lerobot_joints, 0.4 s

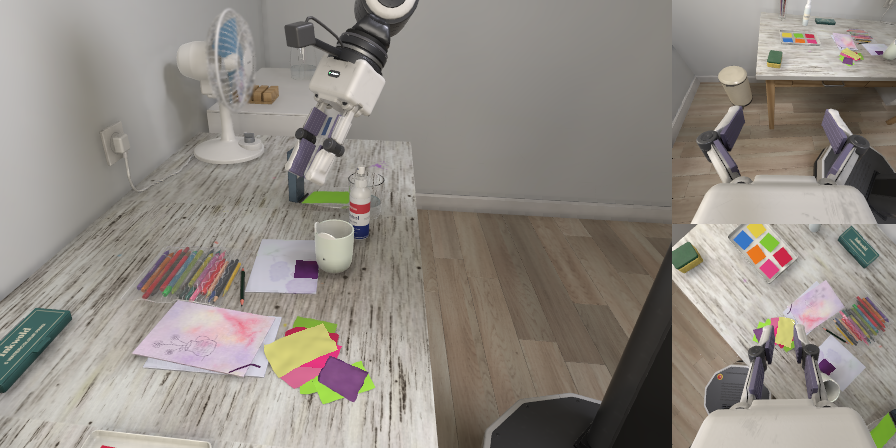R joints 132 38 128 3 31 135, 521 -367 287, 58 5 -81, 9 -100 0, 25. L joints 111 53 108 79 -49 1, 490 340 237, 57 -72 -40, -77 -64 5, 96. Torso joints 805. Camera 820 61 503, -55 -68 -49, -78 62 1
{"right_j1.pos": 131.9, "right_j2.pos": 38.4, "right_j3.pos": 127.7, "right_j4.pos": 2.8, "right_j5.pos": 31.2, "right_j6.pos": 135.2, "right_grip.pos": 26, "left_j1.pos": 110.7, "left_j2.pos": 53.1, "left_j3.pos": 108.0, "left_j4.pos": 79.4, "left_j5.pos": -49.4, "left_j6.pos": 0.6, "left_grip.pos": 100, "t1.pos": 804.7}

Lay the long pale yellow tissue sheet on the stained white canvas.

{"right_j1.pos": 131.1, "right_j2.pos": 37.9, "right_j3.pos": 127.4, "right_j4.pos": 1.8, "right_j5.pos": 31.5, "right_j6.pos": 136.6, "right_grip.pos": 26, "left_j1.pos": 109.8, "left_j2.pos": 52.5, "left_j3.pos": 107.5, "left_j4.pos": 80.0, "left_j5.pos": -50.3, "left_j6.pos": 0.3, "left_grip.pos": 100, "t1.pos": 763.0}
